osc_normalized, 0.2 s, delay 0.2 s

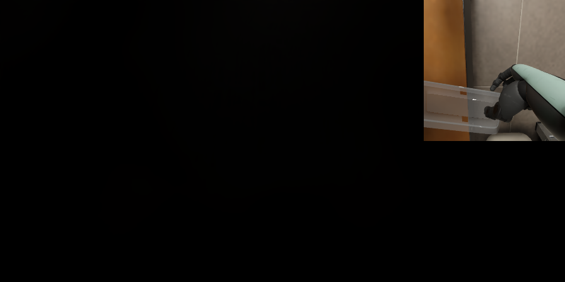R 158 -284 106, 62 -58 -53, -39 36 -85, 22, tips 15 21 124, 23 72 126, 5 43 75, -11 40 66, -27 37 59. Base. Camera -993 152 2341, 58 1 -81, 6 -100 3

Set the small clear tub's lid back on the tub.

[0.000, 0.000, 0.000, 0.000, 0.000, 0.000, 0.77, 0.000, 0.017, 0.000, -0.002, -0.026, 0.000, 0.000, 0.000, 0.000, 0.000, 0.000, 0.000, 0.000, 0.000, 0.000, 0.000, 0.000, 0.000]
